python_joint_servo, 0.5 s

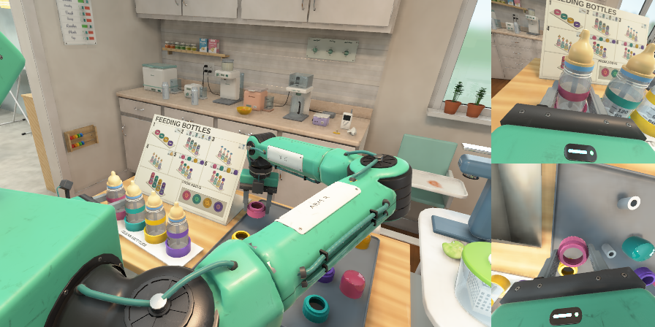R joints 102 44 -108 88 -81 80 -139, 655 -279 80, 0 0 -100, 3 -100 0, 57. L joints 43 56 -70 123 153 39 88, 611 163 67, 91 -40 -10, -41 -91 -1, 53. Torso joints 618. Base. Camera -109 -344 585, 90 13 -42, 17 -98 6
right.servo_j([1.778, 0.762, -1.887, 1.541, -1.415, 1.399, -2.426])
right.gripper.move(0.057)
left.servo_j([0.748, 0.973, -1.220, 2.147, 2.666, 0.689, 1.535])
left.gripper.move(0.053)
torso.move(0.618)
base.move(0.000, 0.000, 0.000)

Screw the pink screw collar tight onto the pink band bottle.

right.servo_j([1.880, 0.623, -1.832, 1.546, -1.324, 1.500, -2.370])
right.gripper.move(0.047)
left.servo_j([0.749, 0.973, -1.220, 2.147, 2.668, 0.689, 1.535])
left.gripper.move(0.044)
